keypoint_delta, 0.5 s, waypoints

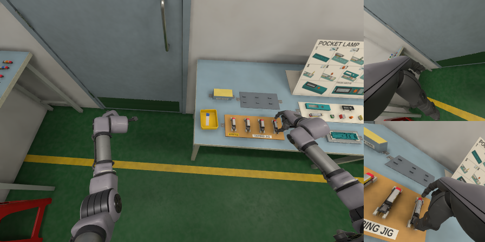R 509 781 342, -6 100 1, 19 1 98, 39, tips 15 9 125, 24 84 126, 5 44 74, -11 40 66, -27 38 59. L -356 811 358, -20 98 -3, 60 10 -79, 96, tips 15 12 123, 26 -105 124, 5 -106 125, -16 -106 122, -40 -102 103. Base. Camera 1644, 0 91 42, 100 0 0

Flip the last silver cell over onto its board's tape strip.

R504499500494500504492500496t500499500i500500500m500500500r500500500l500500500 L500500500 B500500500
